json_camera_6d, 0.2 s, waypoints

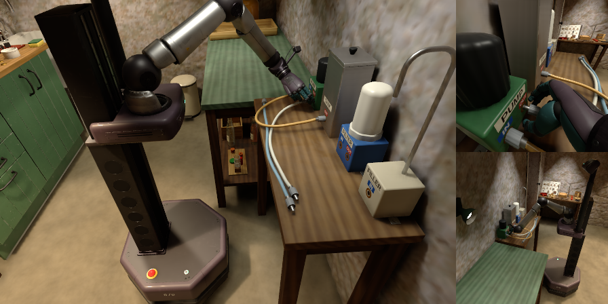R 342 -225 1136, 67 60 44, 9 52 -85, 35, tips 12 18 124, 21 72 125, 6 63 128, -10 43 56, -22 42 51. Base. Camera 1402, -7 -78 -62
{"arm": {"position": [0.342, -0.225, 1.136], "rotation": [0.740, -0.605, -0.292, 0.090, 0.521, -0.849], "gripper": 0.035, "thumb": [0.012, 0.018, 0.124], "index": [0.021, 0.072, 0.125], "middle": [0.006, 0.063, 0.128], "ring": [-0.010, 0.043, 0.056], "little": [-0.022, 0.042, 0.051]}, "base": [0.000, 0.000, 0.000]}

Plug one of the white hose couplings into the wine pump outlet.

{"arm": {"position": [0.342, -0.226, 1.138], "rotation": [0.740, -0.606, -0.292, 0.093, 0.522, -0.848], "gripper": 0.017, "thumb": [0.013, 0.032, 0.124], "index": [0.021, 0.072, 0.125], "middle": [0.004, 0.052, 0.123], "ring": [-0.010, 0.043, 0.056], "little": [-0.021, 0.041, 0.052]}, "base": [0.000, 0.000, 0.000]}
